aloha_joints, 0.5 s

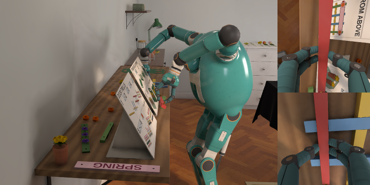R joints 70 97 -84 111 -90 59 46, 373 -441 19, 2 -1 -100, -97 26 -2, 16, tips 0 -17 144, 12 16 146, -12 16 146. L joints 112 92 -116 136 -119 57 64, 416 314 113, 41 6 -91, 89 -21 39, 16, tips 0 16 144, 12 -17 146, -12 -17 146. Torso joints 470. Base. Camera 795 1823 582, -16 -95 -27, -99 17 1
[1.960, 1.614, -2.016, 2.373, -2.071, 0.999, 1.122, 0.13, 0.000, 0.016, 0.144, 0.012, -0.017, 0.146, -0.012, -0.017, 0.146, 1.225, 1.695, -1.473, 1.944, -1.577, 1.023, 0.803, 0.13, 0.000, -0.017, 0.144, 0.012, 0.016, 0.146, -0.012, 0.016, 0.146, 0.470, 0.000, 0.000, 0.000]

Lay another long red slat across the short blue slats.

[1.960, 1.614, -2.016, 2.374, -2.070, 1.000, 1.122, 0.01, 0.000, -0.002, 0.136, 0.012, 0.000, 0.139, -0.012, 0.000, 0.139, 1.219, 1.689, -1.475, 1.940, -1.582, 1.016, 0.805, 0.01, 0.000, -0.011, 0.142, 0.012, 0.011, 0.144, -0.012, 0.011, 0.144, 0.470, 0.000, 0.000, 0.000]
